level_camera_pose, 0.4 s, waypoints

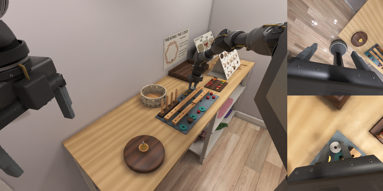R 369 716 1110, -4 97 25, 99 0 16, 35. L -178 201 177, 0 100 0, 28 0 96, 110. Camera 1552, -3 58 82, 100 5 0
R592679528496597525599500516035 L455550294500600500528500596110

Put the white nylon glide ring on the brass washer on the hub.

R591669516495597525598500519000
